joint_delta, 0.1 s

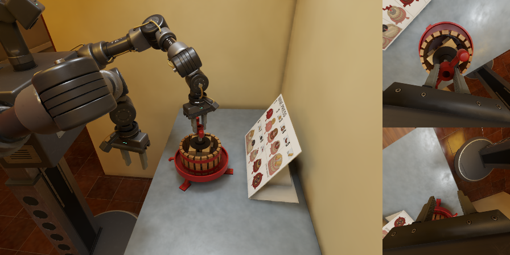R joints 116 18 -107 134 -67 12 -48, 378 -129 259, 0 0 -100, -95 30 0, 54. L joints 109 6 -117 79 -69 24 -74, 586 90 243, 0 0 -100, -84 -54 0, 33. Torso joints 747. Base. Camera 619 -685 783, -7 82 -57, 100 4 -7

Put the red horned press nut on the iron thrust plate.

R500500500501500500501500 L492501499502504491505467 B500500500
